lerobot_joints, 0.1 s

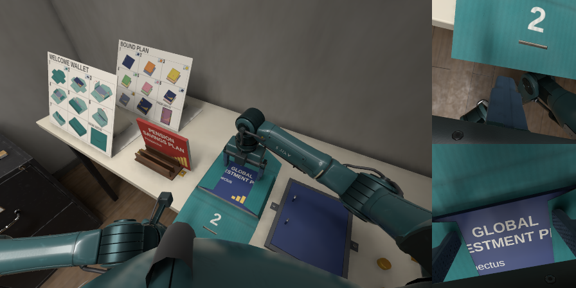R joints 41 27 -48 91 -133 101 83, 473 -168 29, 1 0 -100, -64 -77 0, 110. L joints 49 41 -93 134 -150 69 56, 280 42 34, 24 -37 -90, -66 -74 12, 0. Torso joints 402. Base. Head -10 46. Camera 108 -14 551, 69 -12 -72, -17 -99 0
{"right_j1.pos": 41.0, "right_j2.pos": 27.5, "right_j3.pos": -48.2, "right_j4.pos": 90.9, "right_j5.pos": -133.1, "right_j6.pos": 100.7, "right_j7.pos": 82.6, "right_grip.pos": 100, "left_j1.pos": 48.7, "left_j2.pos": 41.4, "left_j3.pos": -93.3, "left_j4.pos": 134.0, "left_j5.pos": -149.8, "left_j6.pos": 69.3, "left_j7.pos": 56.2, "left_grip.pos": 0, "t1.pos": 402.2, "forward.pos": 0.0, "left.pos": 0.0, "turn_left.pos": 0.0, "pan.pos": -9.8, "tilt.pos": 45.8}

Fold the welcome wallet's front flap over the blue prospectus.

{"right_j1.pos": 40.9, "right_j2.pos": 27.5, "right_j3.pos": -48.2, "right_j4.pos": 90.9, "right_j5.pos": -133.1, "right_j6.pos": 100.6, "right_j7.pos": 82.6, "right_grip.pos": 100, "left_j1.pos": 47.2, "left_j2.pos": 41.1, "left_j3.pos": -94.0, "left_j4.pos": 132.4, "left_j5.pos": -151.7, "left_j6.pos": 67.9, "left_j7.pos": 55.9, "left_grip.pos": 0, "t1.pos": 401.9, "forward.pos": 0.0, "left.pos": 0.2, "turn_left.pos": 0.0, "pan.pos": -9.7, "tilt.pos": 45.8}
